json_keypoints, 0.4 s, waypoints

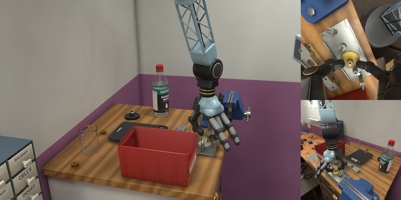R 433 -218 34, 0 -1 -100, -68 73 -1, 29, tips 0 -28 158, 30 120 160, 0 24 160, -30 120 161. Camera 588 925 643, 5 -93 -36, -100 -3 -5
{"arm": {"points": [432.7, -216.8, 154.3, 449.5, -235.4, 34.4, 416.3, -199.7, 34.2], "thumb": [0.0, -28.3, 158.1], "index": [30.3, 120.5, 160.2], "middle": [0.0, 23.8, 160.5], "ring": [-30.3, 120.0, 160.5]}}

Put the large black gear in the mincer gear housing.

{"arm": {"points": [432.8, -216.8, 156.2, 449.3, -235.1, 36.3, 416.7, -200.2, 36.0], "thumb": [0.0, -27.1, 158.1], "index": [30.3, 124.5, 157.2], "middle": [0.0, 24.2, 160.5], "ring": [-30.3, 123.9, 157.2]}}
